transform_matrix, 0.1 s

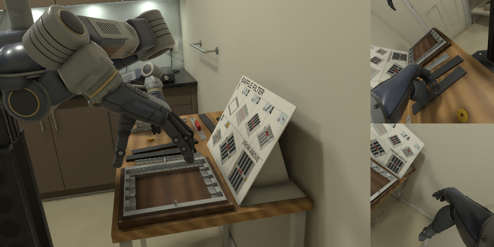R 329 -472 1137, 0 0 -100, 100 0 0, 96, tips 15 -12 123, 21 106 124, 4 106 125, -13 107 122, -28 104 102. L 372 191 935, 1 0 -100, -1 100 0, 8, tips 15 -35 125, 24 -58 125, 7 -58 125, -10 -41 65, -21 -40 59. Base. Camera 317 -968 1370, 14 93 -34, 98 -17 -7
right matrix: 0.000 1.000 -0.002 0.329 1.000 0.000 0.000 -0.472 0.000 -0.002 -1.000 1.137; gripper: 0.096; thumb: 0.015 -0.012 0.123; index: 0.021 0.106 0.124; middle: 0.004 0.106 0.125; ring: -0.013 0.107 0.122; little: -0.028 0.104 0.102
left matrix: -1.000 -0.005 0.007 0.372 -0.005 1.000 0.003 0.191 -0.007 0.003 -1.000 0.935; gripper: 0.008; thumb: 0.015 -0.035 0.125; index: 0.024 -0.058 0.125; middle: 0.007 -0.058 0.125; ring: -0.010 -0.041 0.065; little: -0.021 -0.040 0.059
base: 0.000 0.000 0.000

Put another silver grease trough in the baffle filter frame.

right matrix: 0.000 1.000 -0.003 0.329 1.000 0.000 -0.002 -0.472 -0.002 -0.003 -1.000 1.137
left matrix: -1.000 -0.004 0.002 0.369 -0.004 1.000 0.005 0.261 -0.002 0.005 -1.000 0.935; middle: 0.007 -0.059 0.125; ring: -0.010 -0.041 0.066; little: -0.021 -0.039 0.060
